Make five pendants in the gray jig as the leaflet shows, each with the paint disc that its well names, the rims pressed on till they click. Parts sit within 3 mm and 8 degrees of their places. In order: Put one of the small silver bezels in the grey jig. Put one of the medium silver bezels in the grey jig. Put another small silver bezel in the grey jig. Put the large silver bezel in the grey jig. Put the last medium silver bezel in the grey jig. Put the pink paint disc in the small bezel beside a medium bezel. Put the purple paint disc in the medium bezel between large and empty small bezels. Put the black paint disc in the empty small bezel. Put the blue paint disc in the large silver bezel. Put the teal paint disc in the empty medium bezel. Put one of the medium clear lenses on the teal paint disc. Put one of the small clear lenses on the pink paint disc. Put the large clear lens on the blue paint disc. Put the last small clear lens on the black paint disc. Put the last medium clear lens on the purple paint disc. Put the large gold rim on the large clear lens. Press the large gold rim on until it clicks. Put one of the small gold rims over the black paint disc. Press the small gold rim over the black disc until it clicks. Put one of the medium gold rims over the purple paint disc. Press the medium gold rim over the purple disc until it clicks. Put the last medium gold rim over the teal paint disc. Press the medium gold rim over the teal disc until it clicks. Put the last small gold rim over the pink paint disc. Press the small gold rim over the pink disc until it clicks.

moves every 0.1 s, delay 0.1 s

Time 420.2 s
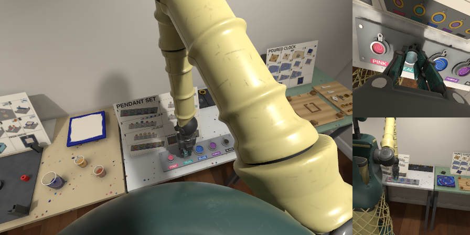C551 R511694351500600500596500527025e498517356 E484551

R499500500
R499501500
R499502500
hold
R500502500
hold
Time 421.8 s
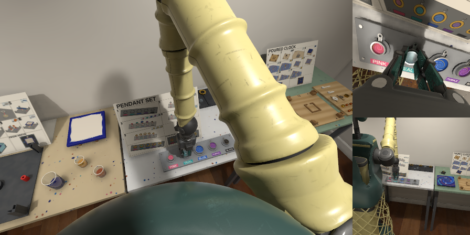C551 R511695352500600500596500527025e498517356 E484551

hold
hold
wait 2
R500496500
R500489500
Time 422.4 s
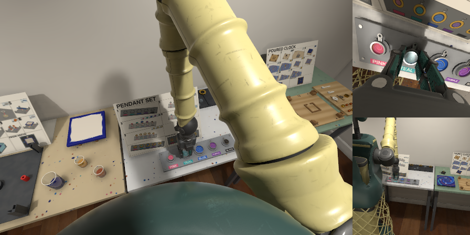C551 R511695352500600500596500527034e498517356 E484551

R503478502
R509470505500500500516
R522469513
R533473522
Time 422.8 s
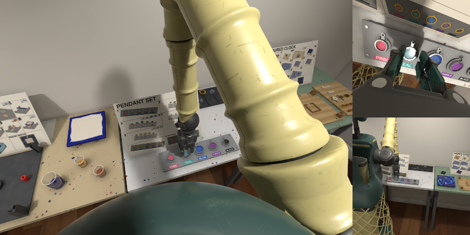C551 R514685353500600500596500527049e509505354 E484551

R540478527
R542483530
R542487530
R541489532
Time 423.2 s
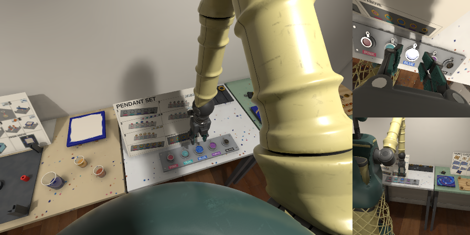C551 R531676365500600500596500527050e536497356 E484551

R540491534
R538493538
R533498542
R525502546e545513505
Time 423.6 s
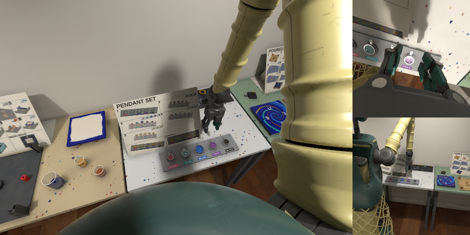C551 R548672380500600499596500527050e561497356 E484551

R513507549e533521510
R503510551e521524513
R494512551e509527516
R488513550e502528517
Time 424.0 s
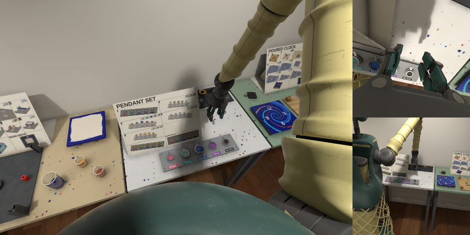C551 R554675398500600499596500527050e572505359 E484551

R482514549e496531518
R479516548e492532518
R478517546e489532517
R477518544e487534517
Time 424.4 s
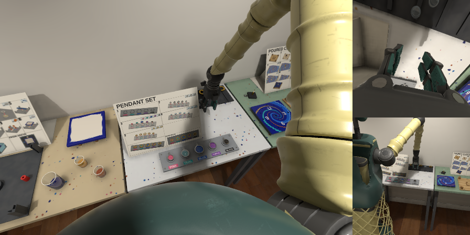C551 R548682419500600499596500527050e572518367 E484551

R478517538e487532515
R481516531e488528512
R486512521
R491507512
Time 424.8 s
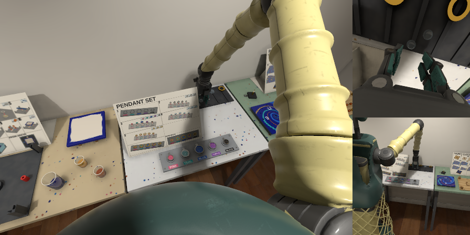C551 R540689436500600499596500527050e568532373 E484551

R494502505
R497501501
R499500500
hold
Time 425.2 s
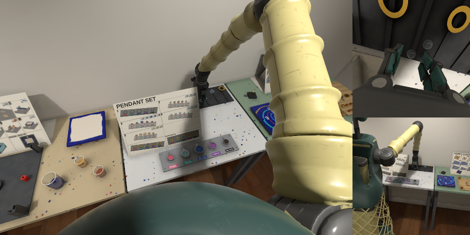C551 R538691440500600499596500527050e566535375 E484551

hold
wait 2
R500502499501500500480
R500506500
R500509500
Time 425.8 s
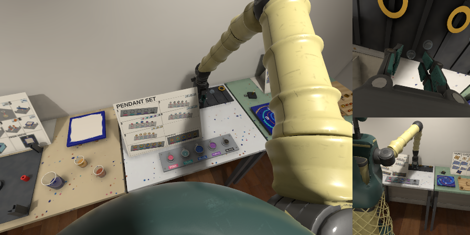C551 R538692440500600500596500527038e565536375 E484551

R500509500
R499507499
R499505499
hold
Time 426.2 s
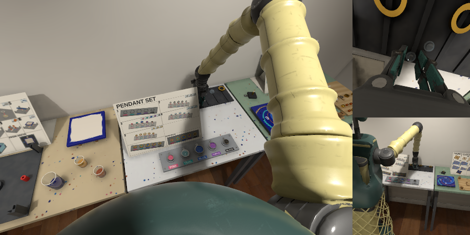C551 R538695440500600500596500527030e565538376 E484551

hold
R500499500500500500483
hold
hold
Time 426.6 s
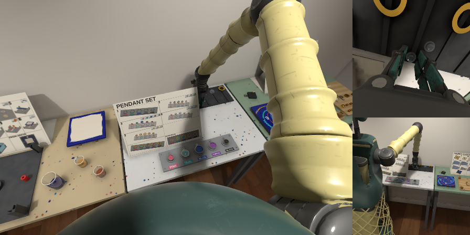C551 R538696440500600500596500527022e565539376 E484551

hold
hold
R500500500500500500495
hold
hold
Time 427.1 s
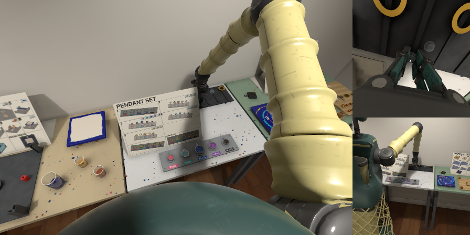C551 R538696440500600500596500527016e565539376 E484551

R499494499
R500487499
R502475496
R505467489
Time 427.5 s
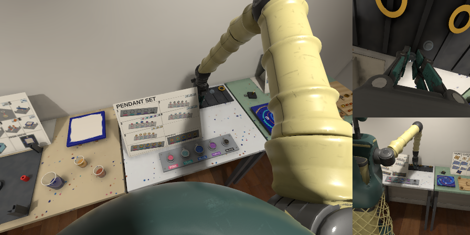C551 R538692439500600500596500527016e565536375 E484551

R512465477
R520468464e519460481
R523474456e520461479
R522479453
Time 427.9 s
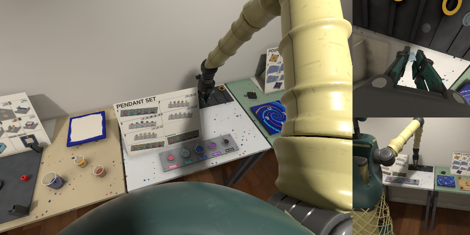C551 R544678428500600501596500527016e570521369 E484551

R519484451
R515486448
R510489445
R505492444
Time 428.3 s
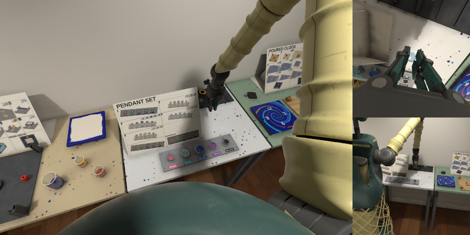C551 R552671407500600501596500527016e574506360 E484551

R497496444
R488499446
R478503451
R469508455
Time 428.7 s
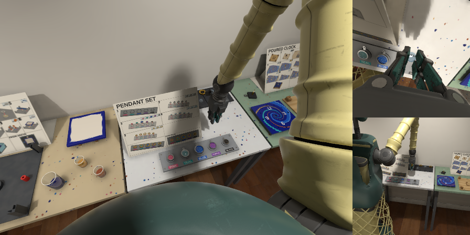C551 R548670384500600501596500527016e563496355 E484551

R462512461
R457514467
R454515471
R453515472
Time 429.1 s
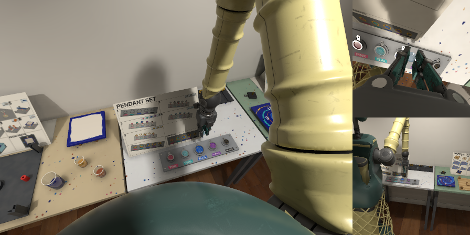C551 R529676367501600500596499527016e530498355 E484551

R453514473
R453513473
R453513474
R454514474
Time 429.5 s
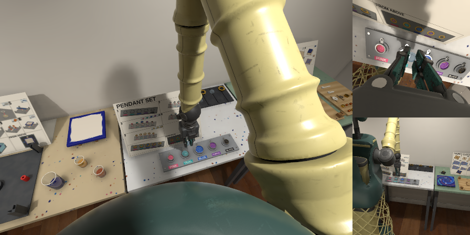C551 R511681357500600500596499527016e511502352 E484551

R459513477
R465511480
R476508486
R486505492
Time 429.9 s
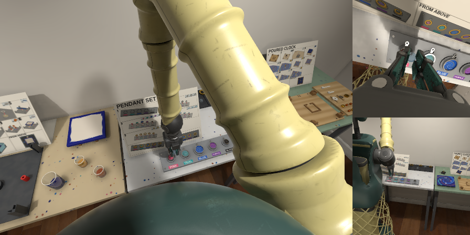C551 R494686348500600500596499527016e491508346 E484551

R493502497
R498500500500500500500
hold
R500500500
hold
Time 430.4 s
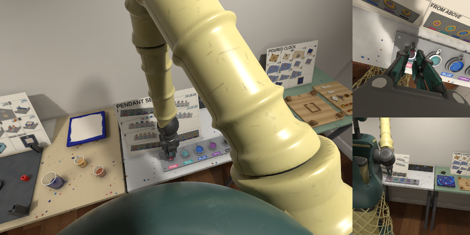C551 R492687347500600500596500527016e487509345 E484551

hold
hold
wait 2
R500504499
R500508497
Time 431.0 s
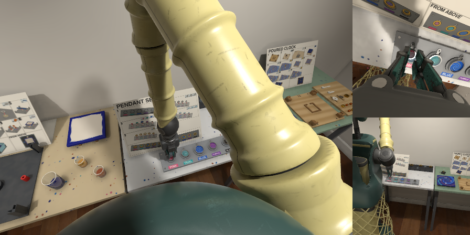C551 R492687347500600500596500527016e486509345 E484551

R500511498
R500511499
R500509499e492510501
R500506500
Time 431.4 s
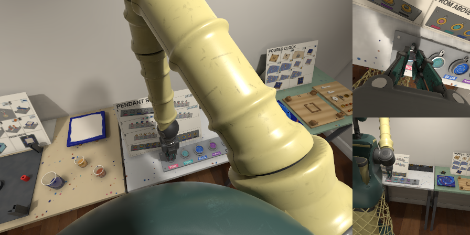C551 R492692346500600500596500527016e483514346 E484551

R500505500
R500505499
R500505500
hold
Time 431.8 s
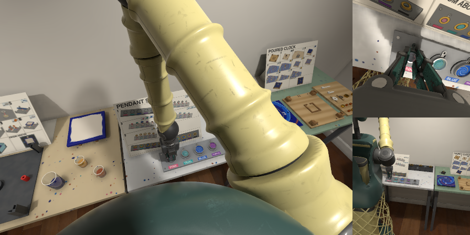C551 R492694346500600500596500527016e482516346 E484551

hold
R500500500
hold
hold
hold
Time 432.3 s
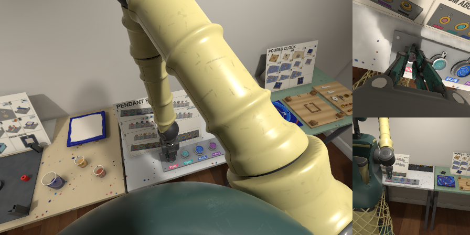C551 R492694346500600500596500527016e482516346 E484551

hold
R500500500
hold
hold
R500500500500500500510
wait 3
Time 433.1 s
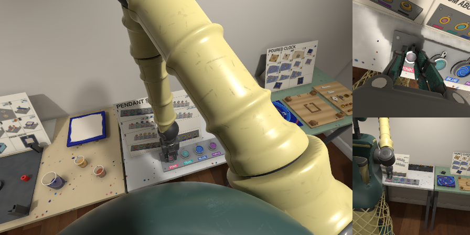C551 R492694346500600500596500527026e482516346 E484551

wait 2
R500495500
R500488500
R499477501
R497467504
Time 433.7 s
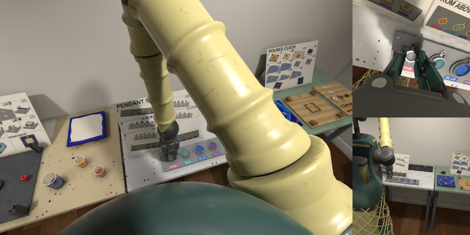C551 R492691346500600500596500527026e485511345 E484551

R491458511
R487454518500500500539
R484454522
R482455526
